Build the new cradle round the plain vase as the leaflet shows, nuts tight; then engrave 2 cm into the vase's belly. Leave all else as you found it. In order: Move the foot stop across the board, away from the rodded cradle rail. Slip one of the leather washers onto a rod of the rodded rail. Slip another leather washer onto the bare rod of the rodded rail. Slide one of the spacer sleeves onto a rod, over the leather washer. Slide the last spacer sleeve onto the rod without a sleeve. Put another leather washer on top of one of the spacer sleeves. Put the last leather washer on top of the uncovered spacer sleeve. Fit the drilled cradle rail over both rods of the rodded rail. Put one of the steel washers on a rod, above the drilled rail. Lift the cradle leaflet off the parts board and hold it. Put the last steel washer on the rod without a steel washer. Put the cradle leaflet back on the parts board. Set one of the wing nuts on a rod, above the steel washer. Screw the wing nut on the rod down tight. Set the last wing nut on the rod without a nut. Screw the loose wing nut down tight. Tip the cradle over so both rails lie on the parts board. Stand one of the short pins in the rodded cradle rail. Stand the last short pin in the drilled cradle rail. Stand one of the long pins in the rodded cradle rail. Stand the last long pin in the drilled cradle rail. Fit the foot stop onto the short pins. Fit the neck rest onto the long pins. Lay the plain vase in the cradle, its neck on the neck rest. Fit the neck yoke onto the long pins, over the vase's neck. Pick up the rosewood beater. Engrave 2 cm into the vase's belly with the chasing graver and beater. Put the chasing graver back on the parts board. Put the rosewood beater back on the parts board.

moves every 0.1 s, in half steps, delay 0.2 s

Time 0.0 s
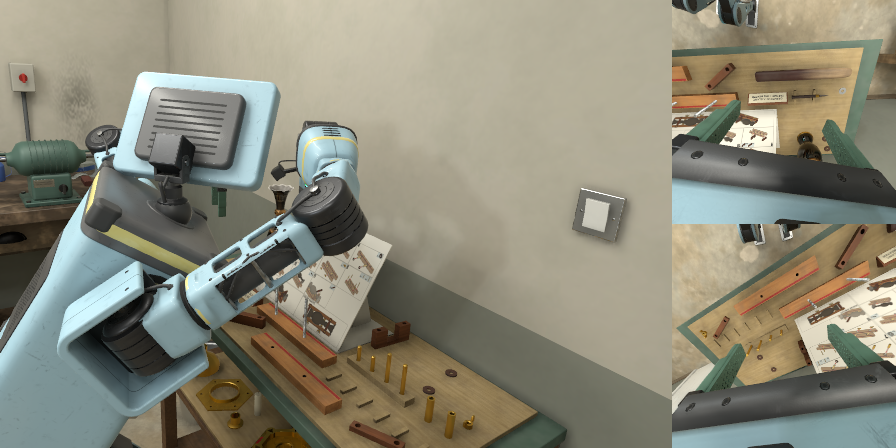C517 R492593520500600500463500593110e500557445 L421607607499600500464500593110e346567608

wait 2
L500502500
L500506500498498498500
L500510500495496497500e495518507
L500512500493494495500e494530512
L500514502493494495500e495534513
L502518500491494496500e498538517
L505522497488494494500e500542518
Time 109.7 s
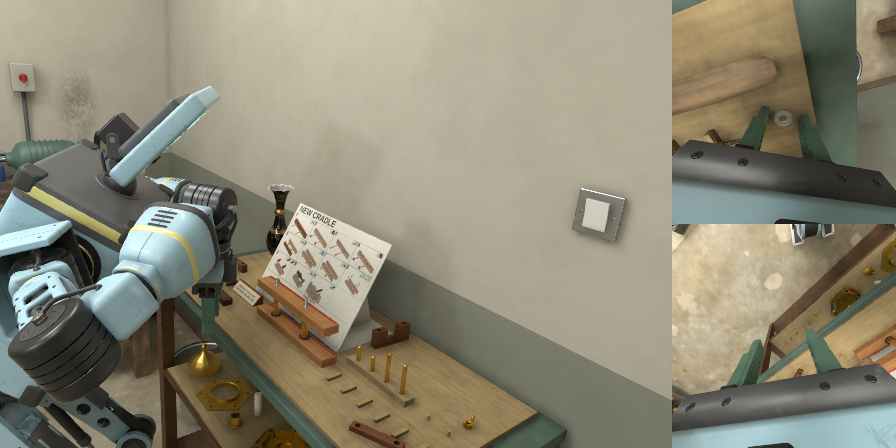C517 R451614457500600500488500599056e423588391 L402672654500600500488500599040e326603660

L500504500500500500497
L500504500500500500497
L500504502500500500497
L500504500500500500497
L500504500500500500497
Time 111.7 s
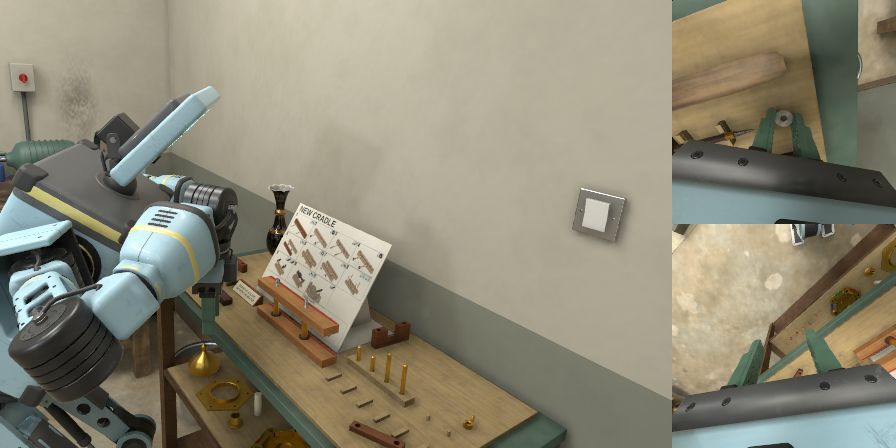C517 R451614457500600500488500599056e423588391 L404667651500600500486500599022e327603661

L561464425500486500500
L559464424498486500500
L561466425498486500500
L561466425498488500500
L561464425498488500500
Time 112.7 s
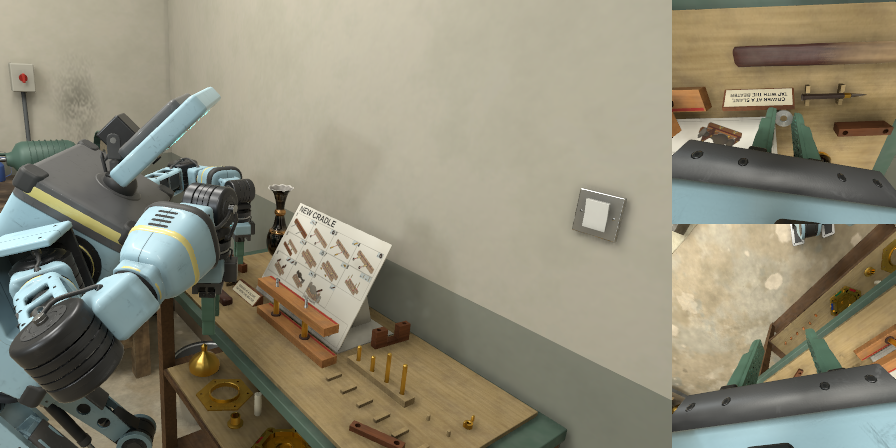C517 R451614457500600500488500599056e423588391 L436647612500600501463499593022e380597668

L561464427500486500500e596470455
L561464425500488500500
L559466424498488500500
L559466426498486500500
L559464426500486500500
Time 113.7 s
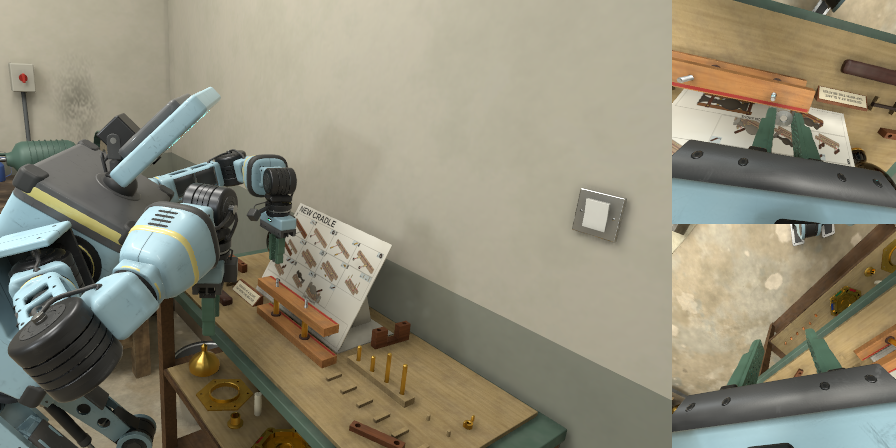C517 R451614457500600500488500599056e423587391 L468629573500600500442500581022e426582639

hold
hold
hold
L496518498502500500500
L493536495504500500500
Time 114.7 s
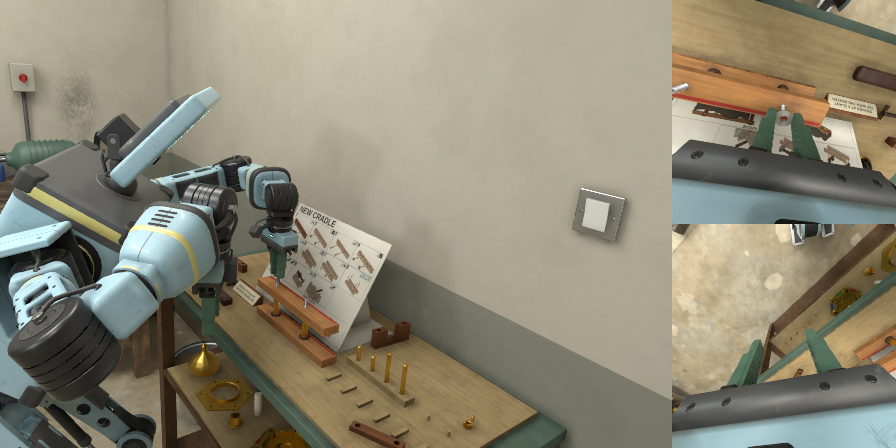C517 R451614457500600500488500599056e423587391 L468639570499600504440497580022e430585635

L500524502
L500524500
L500520500
L500512500
hold
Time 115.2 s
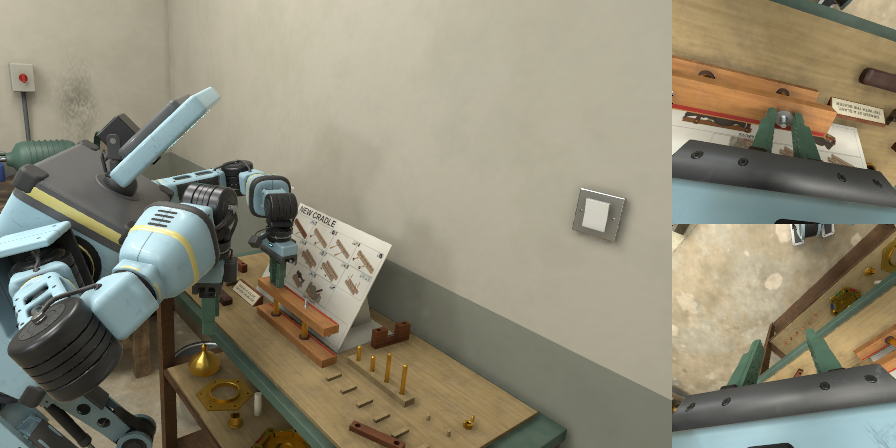C517 R451614457500600500488500599056e423587391 L468645569499600503440497580022e431588635

hold
L500502500500500500513
Le502496500
hold
hold
hold
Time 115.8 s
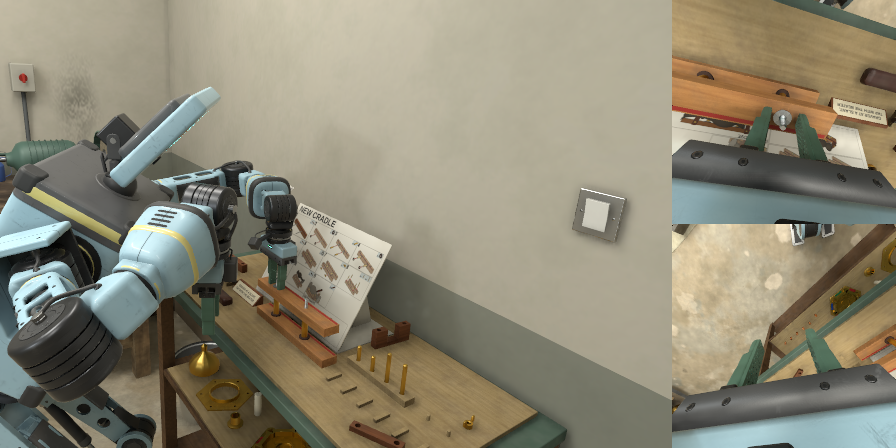C517 R451614457500600500488500599056e423587391 L468645569499600503440497580034e430589635

hold
L502476502500500500506
L505448507
L521428527
L535424548e482466512
L545424566e480468514
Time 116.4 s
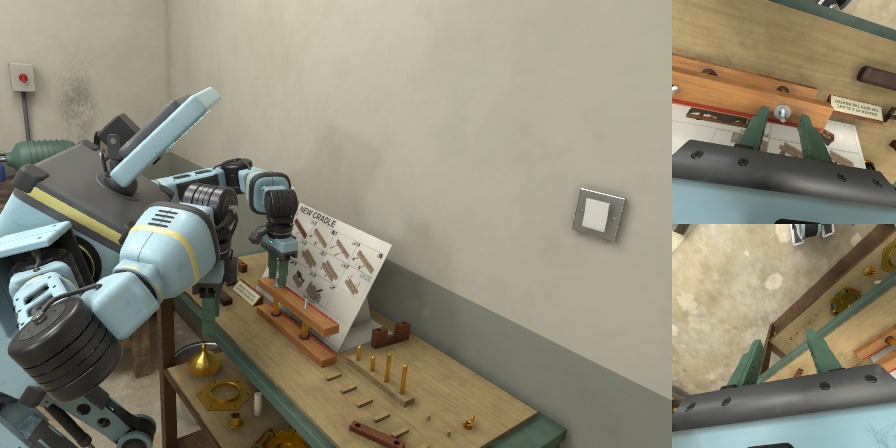C517 R451614457500600500488500599056e423587391 L469640570500600503440497580040e430586635

L548430570498500500500e482474512
L550434570
L552434571
L550434570500500500500
L550434572
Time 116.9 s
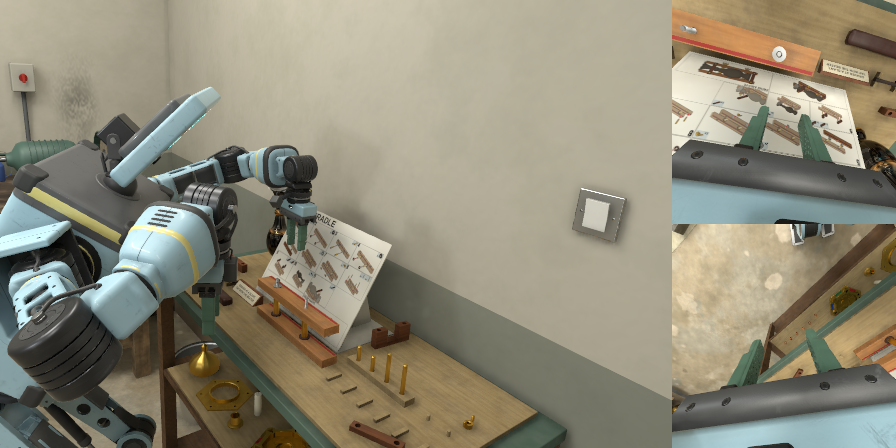C517 R451614457500600500488500599056e423587391 L480620586499600502440498580040e426579638

L554442575498500498500
L557454579
L559474583
L559492582
L549508566
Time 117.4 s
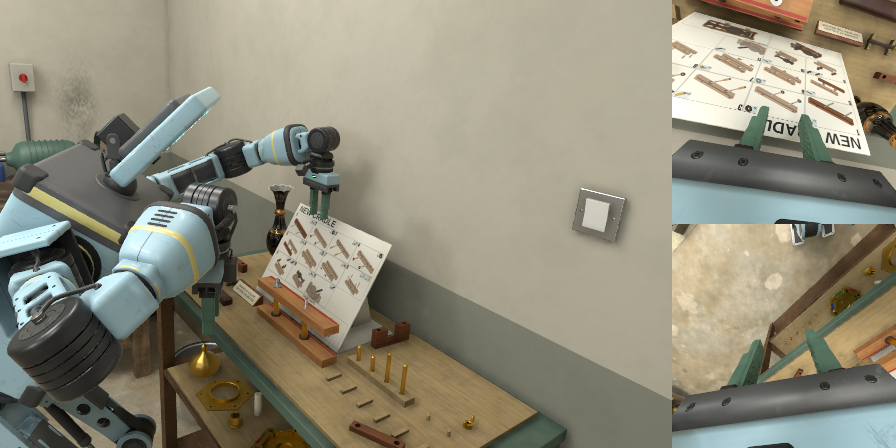C517 R451614457500600500488500599056e423587391 L495604606499600500440499580040e427574634

L535514546500500498500
L519510524
L507504509
hold
hold
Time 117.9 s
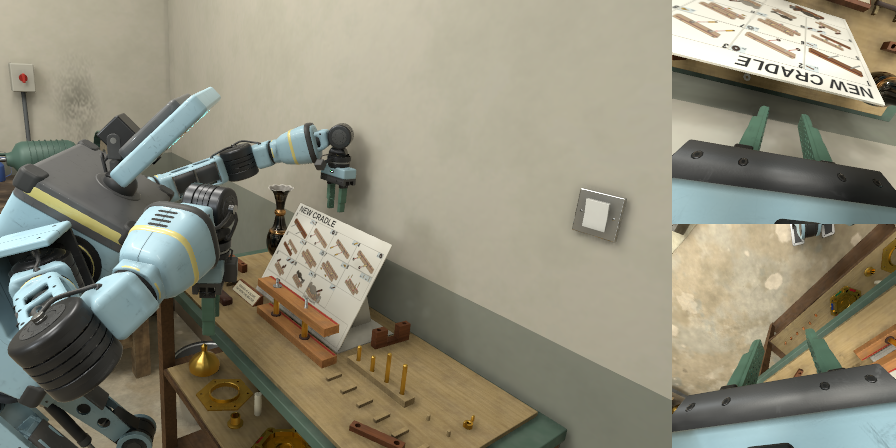C517 R451614457500600500488500599056e423587391 L505604622500600499440500580040e433574626

L500500496500508498497
L501500490498518496500
L504498484497528492500e490494513
L504498482495534489500
L502496482495536489500
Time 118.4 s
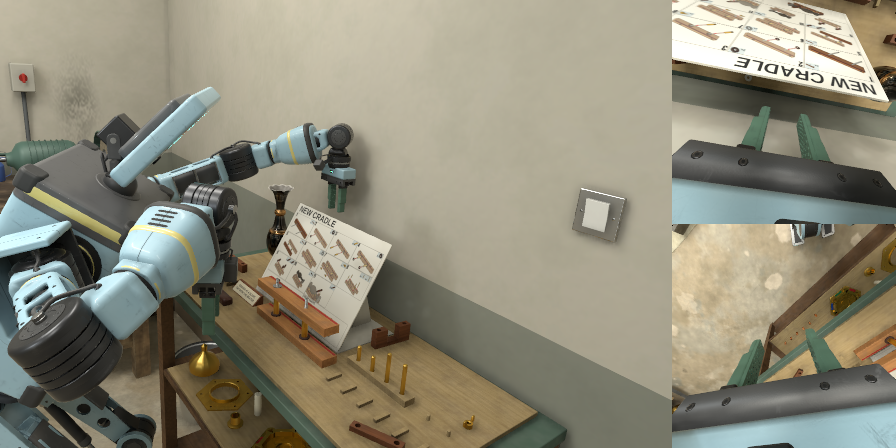C517 R451614457500600500488500599056e423587391 L506604621501600499445501584037e432575627

L502498482493536491500
L502498480493536491500
L502498480495536489500
L502496480495534489500
L502496482495534489500
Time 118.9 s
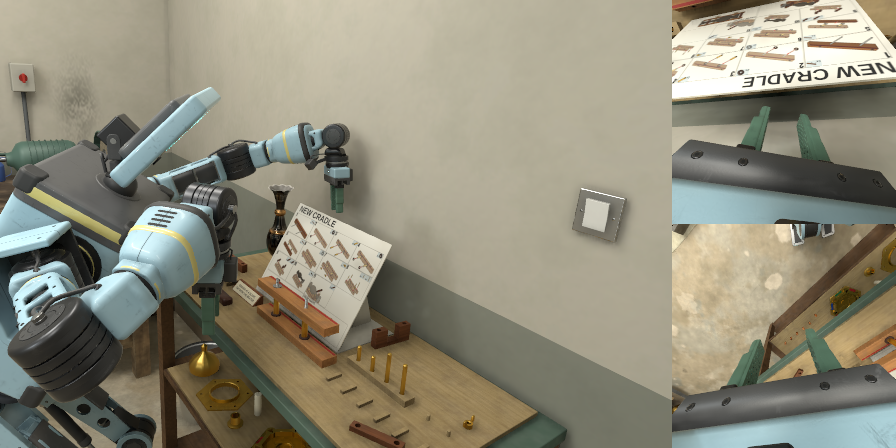C517 R451614457500600500488500599056e423588391 L506603616509599493476509597037e430575631

L502498480495536489500
L502498480495536489500
L500498480495536491500
L500498480495536491500
L502498480495536489500e498502504
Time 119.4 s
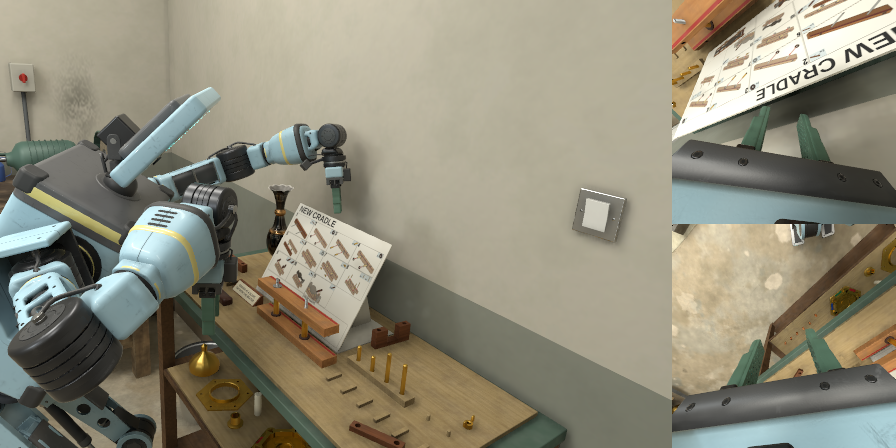C517 R451614457500600500488500599056e423588391 L507603610515598484511514598037e428577634

L502496480495536489500e496502504
L500496480495536489500e500502502
L500496480493536489500
L500498480493536491500
L500498480495534491500
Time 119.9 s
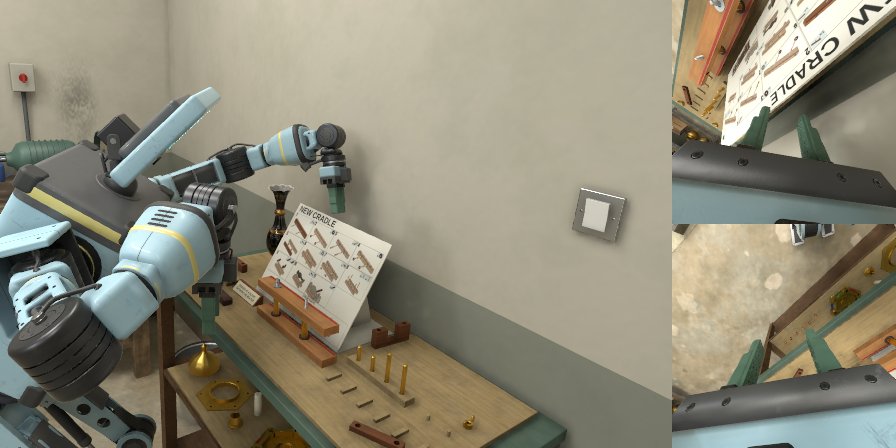C517 R451614457500600500488500599056e423588391 L507602605516595475545516588037e428578634

L500498480495534489500
L500498482495534489500
L500498486497528492500
L499500490498520496500
L499498494498510498500
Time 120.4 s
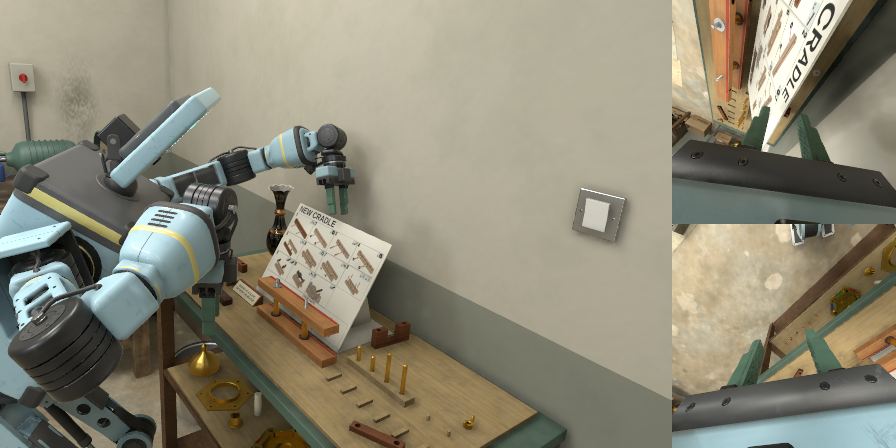C517 R451614457500600500488500599056e423588391 L507601599515592465572514567037e430581634

hold
hold
hold
L498518500
L496534498
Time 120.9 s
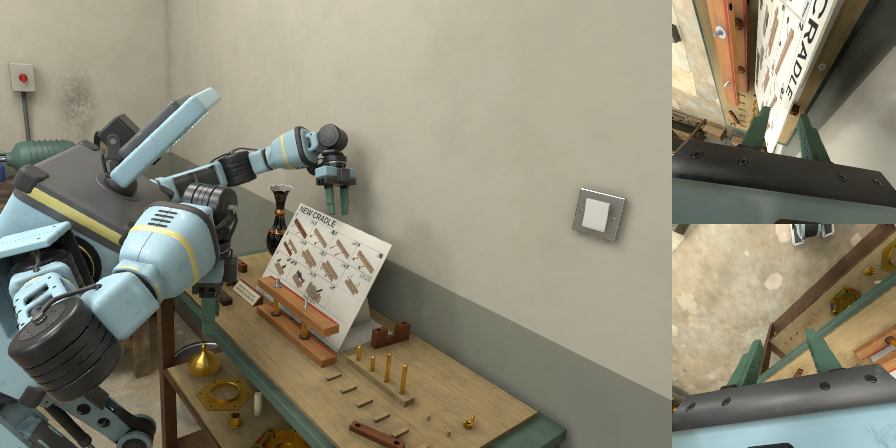C517 R451614457500600500488500599056e423588391 L507601598513592462579513560037e430581633

L496540500
L496540500500500502500
L496538498e495512511
L496534498
L498518498
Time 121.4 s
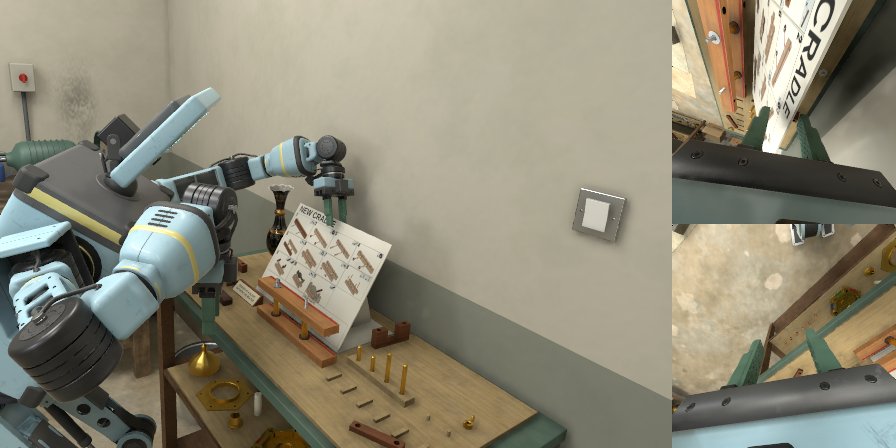C517 R451614457500600500488500599056e423588391 L506610598512592462579514560037e429586636

hold
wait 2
L496498498
L493496495
L491496493
L491496493
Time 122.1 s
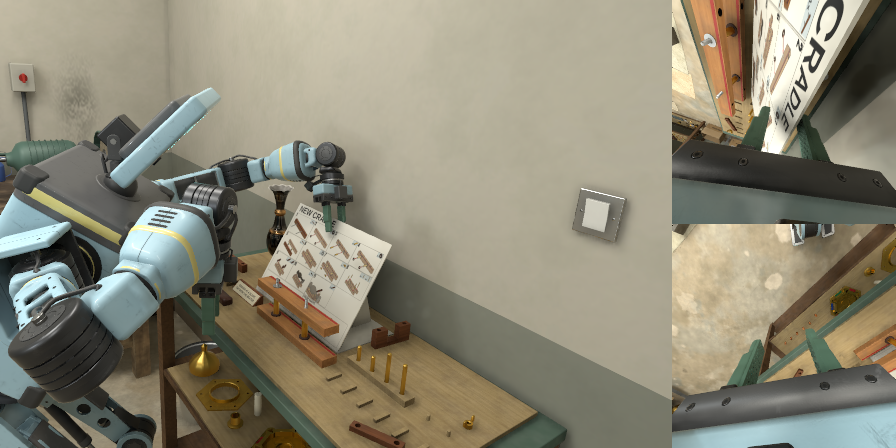C517 R451614457500600500488500599056e423588391 L506614597512592462579514560037e428587638

L493496493
L493496493
L491496493
L491496493
L491496493
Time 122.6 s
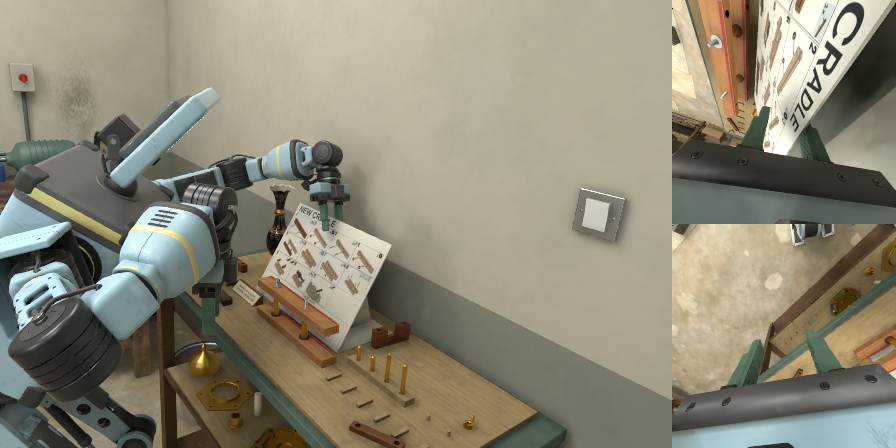C517 R451614457500600500488500599056e423588391 L503612595512592462579514560037e427587639

L493496493
L495498495
hold
hold
hold
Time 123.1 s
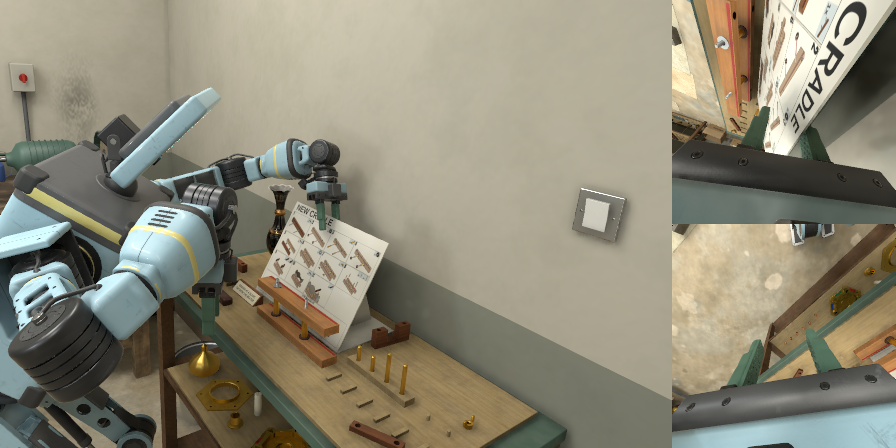C517 R451614457500600500488500599056e423588391 L501612594512592462579514560037e426587640

L487492490
L474486481502502500500
L469482476
L467482474
L467484474
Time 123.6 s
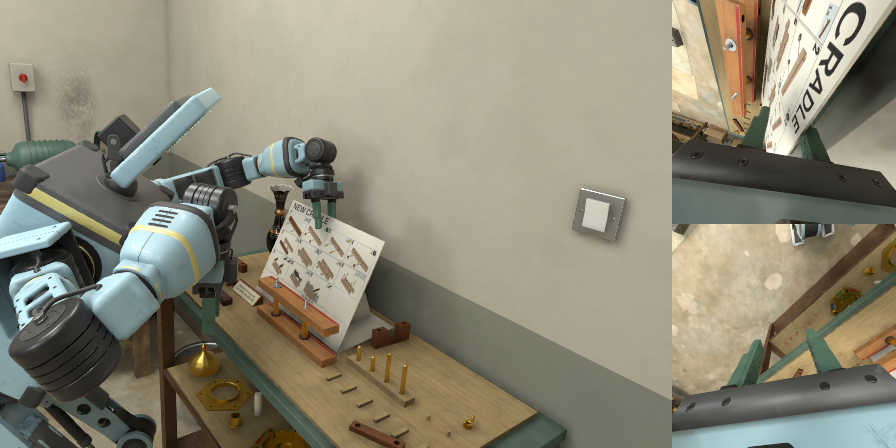C517 R451614457500600500488500599056e423588391 L498610591512592463579514560037e425587641

L469486476
L471486476
L471486476
L472486479e489486507
L478490483e491488505
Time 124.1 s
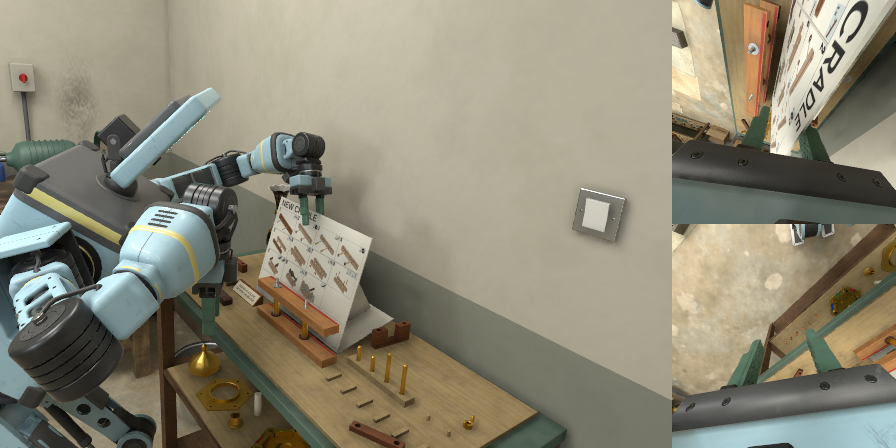C517 R451614457500600500488500599056e423588391 L489606584512592463579513560037e423585643

L487494490
hold
hold
hold
L500500500500500500462
hold
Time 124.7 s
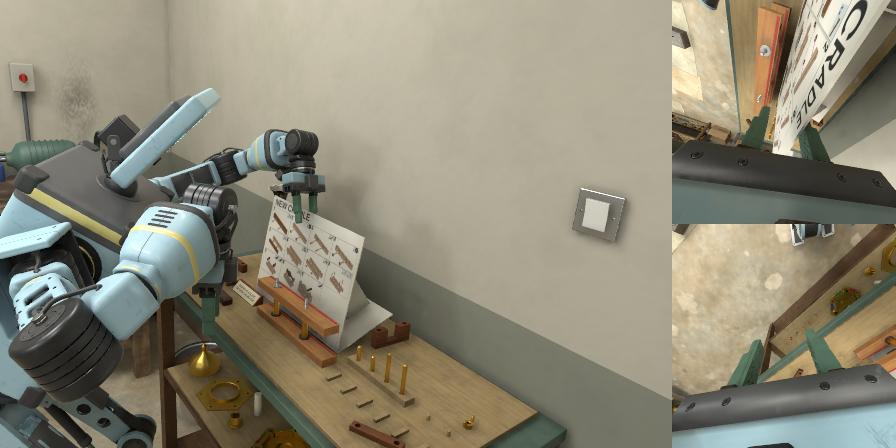C517 R451614457500600500488500599056e423588391 L485604582512592463579513560037e421583644

hold
hold
hold
hold
hold
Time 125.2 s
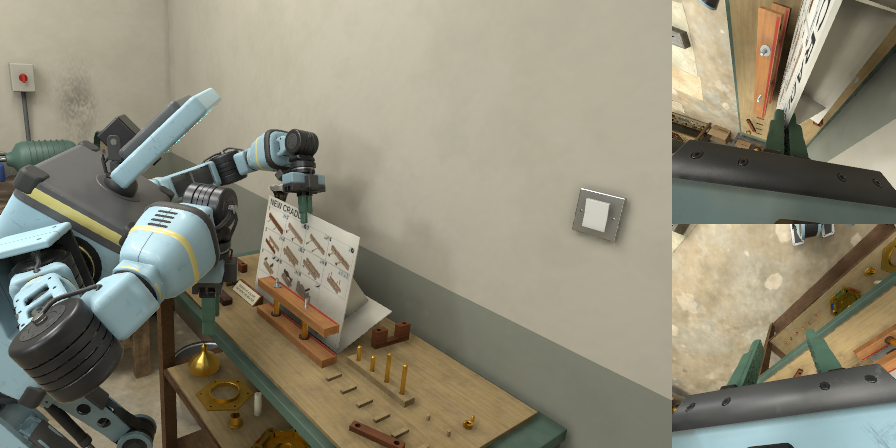C517 R451614457500600500488500599056e423588391 L485604582512592463579514560003e421583644

hold
L500482498498500500500
L500462498
L500450498498500498500
L500448500498500496500
L500444500496500496500
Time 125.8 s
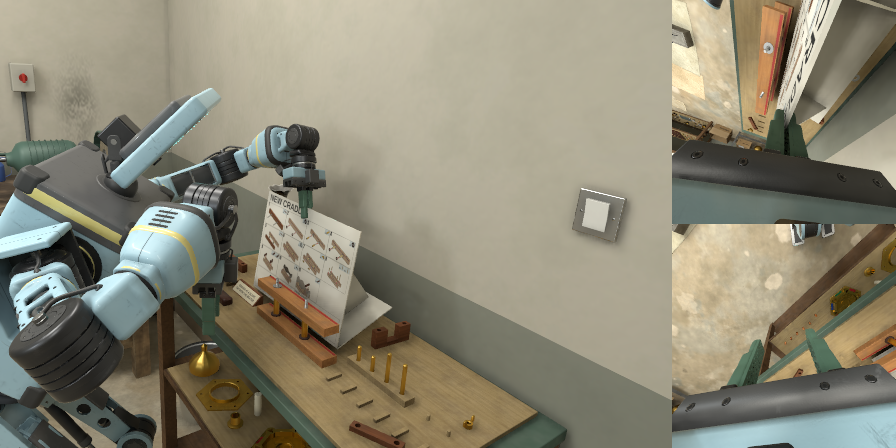C517 R451614457500600500488500599056e423588391 L485599581512592462579514560003e422582643

L500444500495500495500
L500440498493498495500
L500440498493498495500e497472492
L498438496493500493500
L498436496491500491500
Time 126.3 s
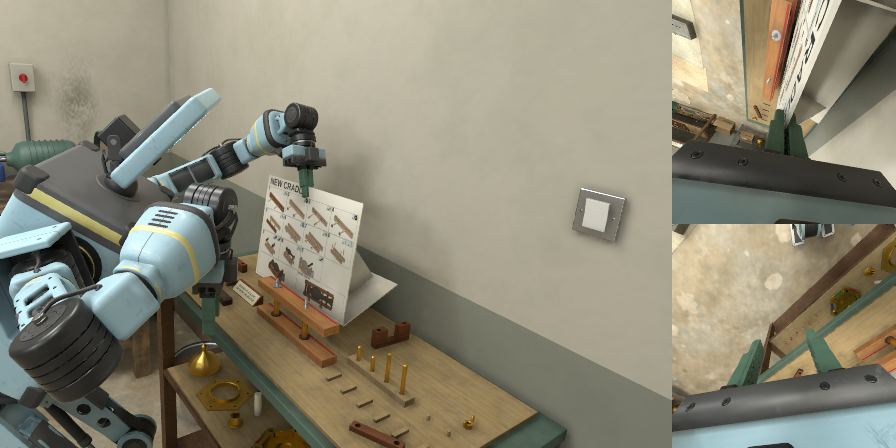C517 R451614457500600500488500599056e423588391 L485584581515590459579514560003e422577641

L500436496491500491500
L500438498491500493500
L498444496493500493500
L498456496495500495500
L500474498496500498500
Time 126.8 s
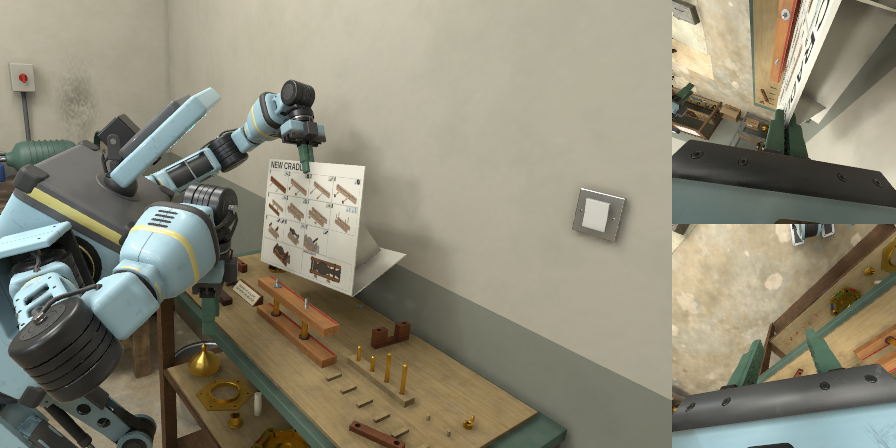C517 R451614457500600500488500599056e423588391 L485568580521585452580514559003e422570638

hold
L500500500498500498500
hold
hold
L482498486e491492507
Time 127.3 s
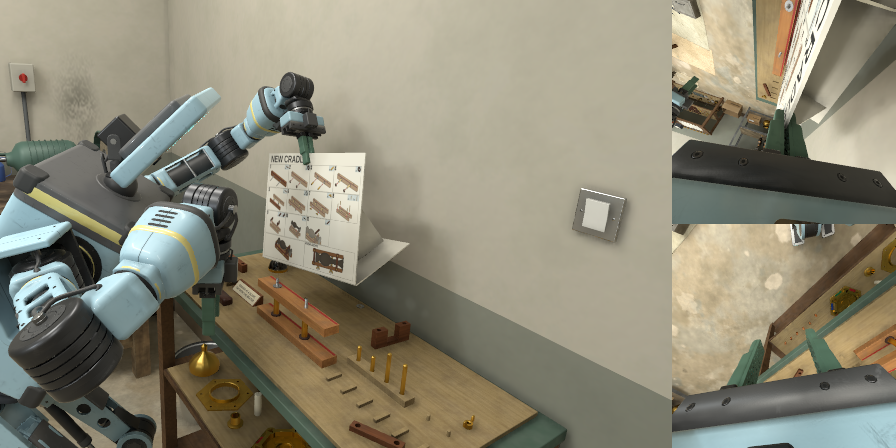C517 R451614457500600500488500599056e423588391 L485563580522584450580513558003e422568636

L461498471
L442496459500500500500
L433496452
L432496448
L431496450
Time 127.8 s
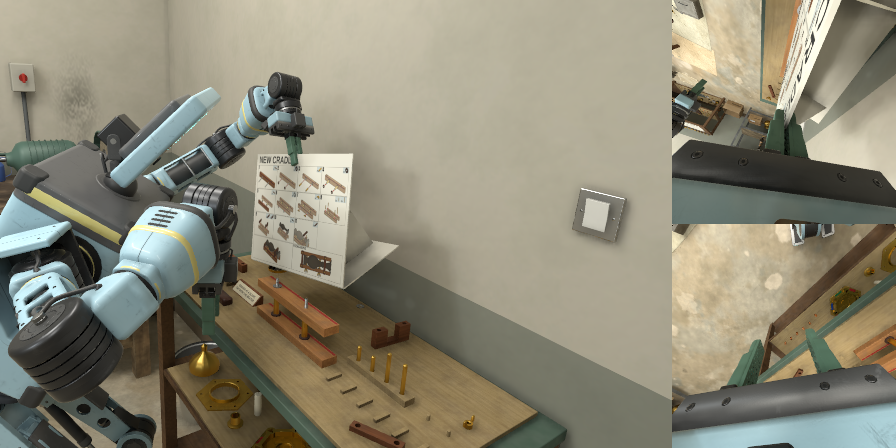C517 R451614457500600500488500599056e423588391 L476563573522584450580514558003e419568639

L431496450e487486505
L433498452e488484503
L444498459e492486499
L461498469498502500500e496490498
L480498484
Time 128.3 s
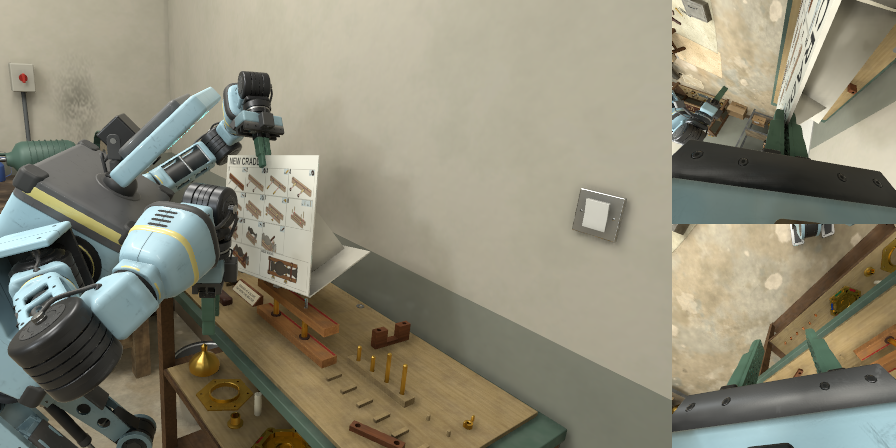C517 R451614457500600500488500599056e423587391 L458564560522584450580513559003e416565641

hold
L500498500500500500500
hold
B500500501
B500500507
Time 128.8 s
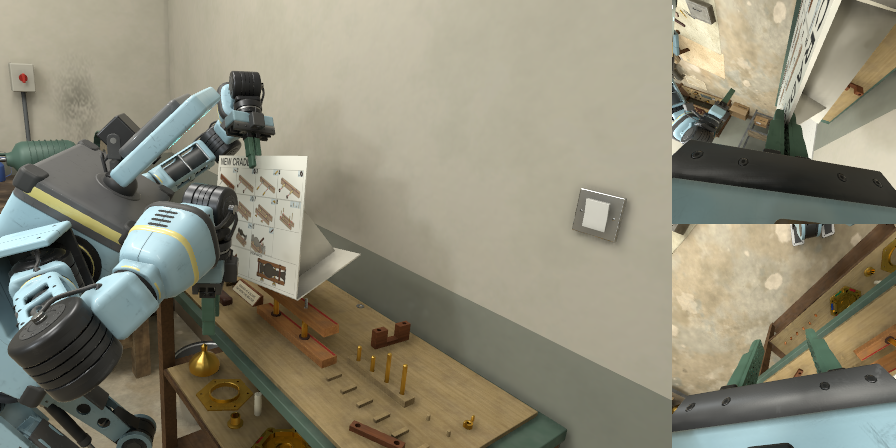C517 R451614457500600500488500599056e423587391 L454564557521584450580514558003e416564640

L500498502 B500500518
B500500531
B500500543
B500500554
B500500563
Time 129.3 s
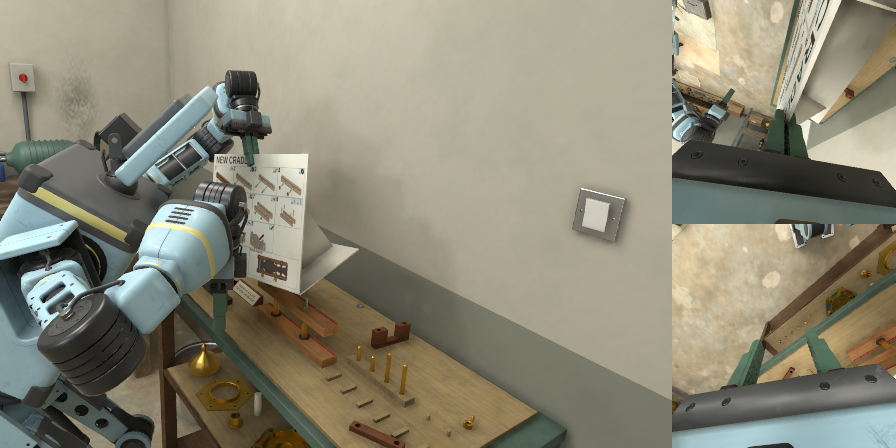C517 R455614464500600500481500598056e429587394 L451564563525584452576514563003e410564643

B500500570
B500500574
B500500576
B500500576
B500500573
